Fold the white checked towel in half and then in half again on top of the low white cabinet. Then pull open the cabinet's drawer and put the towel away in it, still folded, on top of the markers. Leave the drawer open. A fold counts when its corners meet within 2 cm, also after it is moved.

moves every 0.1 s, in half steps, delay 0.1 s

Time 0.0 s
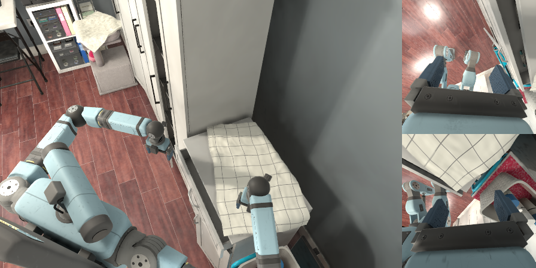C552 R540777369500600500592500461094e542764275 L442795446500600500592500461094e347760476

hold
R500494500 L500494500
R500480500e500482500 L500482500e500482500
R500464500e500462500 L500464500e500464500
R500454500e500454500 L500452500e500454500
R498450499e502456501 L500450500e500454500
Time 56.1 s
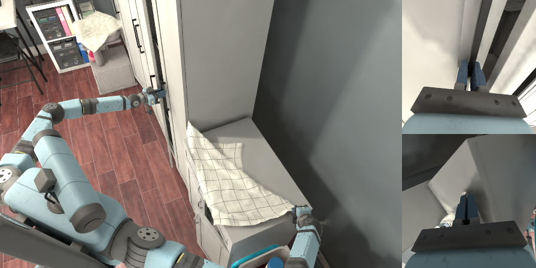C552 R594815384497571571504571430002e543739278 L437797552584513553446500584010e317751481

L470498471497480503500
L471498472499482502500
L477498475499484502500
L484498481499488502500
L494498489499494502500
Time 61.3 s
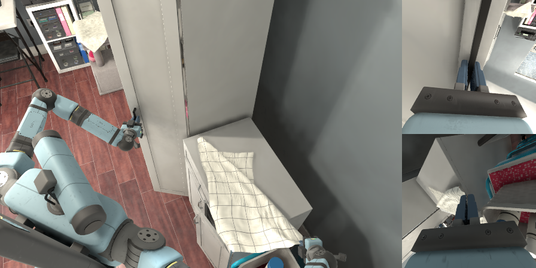C552 R590797343497581559504559419002e525716255 L406797504513515598401500513010e317738481

hold
R501500498
hold
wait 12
L507494517502506501500
L511494533502514501500
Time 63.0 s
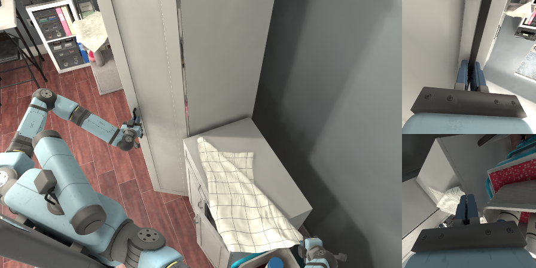C552 R590797343497581559504559419002e525716255 L406797505515515598401500515010e316738481

L515494553502520501500
L520494562502526501500
L526494568502528501500e464502498
L529494567502530501500e474510499
L534494564502530501500e487504499
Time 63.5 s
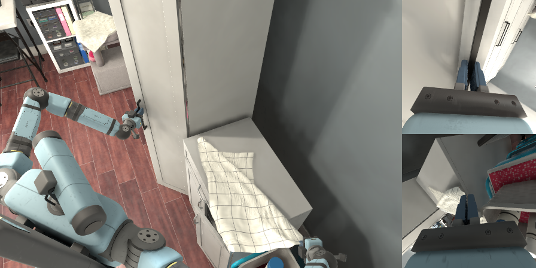C552 R590797343497581559504559419002e525716255 L411797523540515591408500540010e308737481

L538494562502530501500e500500500
L542494558502530501500e507506501
L544494556503530500500e510506501
L549492553503530500500
L552492550503528500500
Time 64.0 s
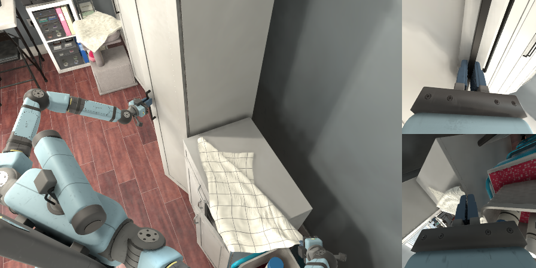C552 R590797343497581559504559419002e525716255 L422797540566515574425500566010e309739481

L554492547503530500500
L556492543503530500500
L552492535503524500500
L543492527503518500500
L531492519503514500500e519558493
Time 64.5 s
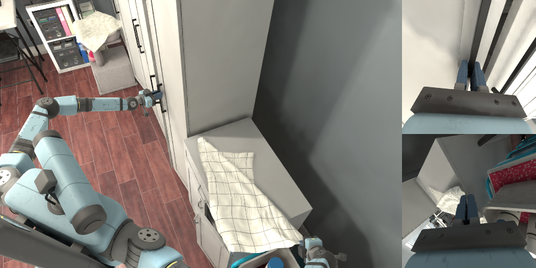C552 R590797343497581559504559419002e525716255 L436797551583515554446500584010e315756480

L524492512501510498500e519544493
L518492510503506500500e518532494
L515492510503504497500e523512498
L515492510501504498500e527490502
L516494509501504498500
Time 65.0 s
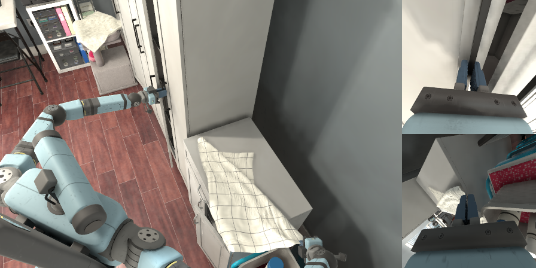C552 R590797343497581559504559419002e525716255 L440797553587515547453500588010e320761479

L513494509503504500500
L509492508
L506492505502500501500
hold
hold
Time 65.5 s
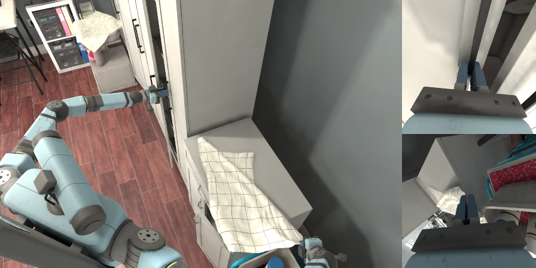C552 R590797343497581559504559419002e525716255 L442797554589515544456500590010e324756480

hold
hold
L500500500500500500500
hold
hold
hold
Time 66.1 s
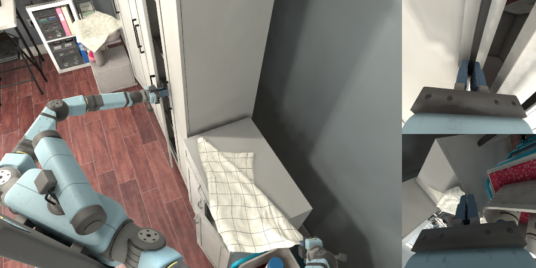C552 R590797343497581559504559419002e525716255 L442797554589515543456500590010e324755480

L500500500500498500506
L503498503
L506494505500498500510
hold
L500498503502498501512
L493500499
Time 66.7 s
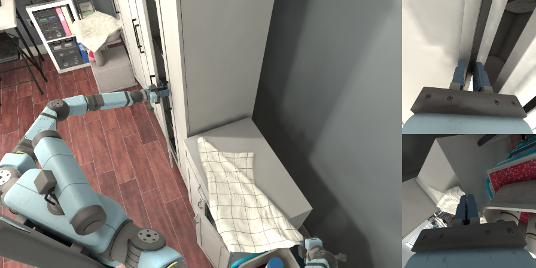C552 R590797343497581559504559419002e525716255 L443796555589515544455500590030e325755480

L485500495499496502503
L479500490497494503500
L477500480496494505500
L477500478496496505500e449600477
L468498475496494507500e455618464
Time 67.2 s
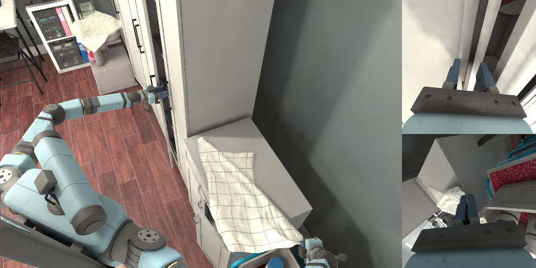C552 R590797343497581559504559419002e525716255 L438796552586518548452500588035e314770477

L461496466496490510500e456614456
L462494449494486513500e461594456
L480492422490488515500
L496494401488490516496
L507496385487492518500e491534479
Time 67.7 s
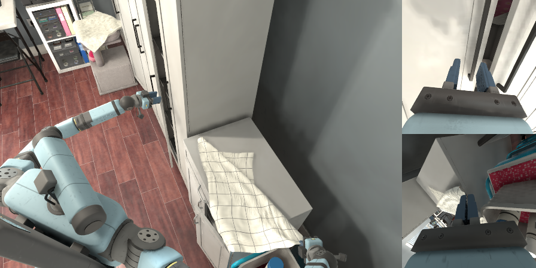C552 R590797343497581559504559419002e525716255 L430795536578532554444499583035e305794466

L520498379483494517493
L531502382477496514500
L547506385471498509496
L563508388468498504500
L572510390465500501496e572518491
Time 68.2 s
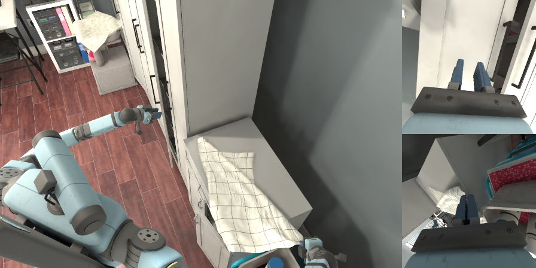C552 R590797343497581559504559419002e525716255 L437796505570552549439509579024e313801463

L573510391463500500500e574516488
L572510393463498500497
L570510394465498501500
L570510394465500501496
L570510394463500500500
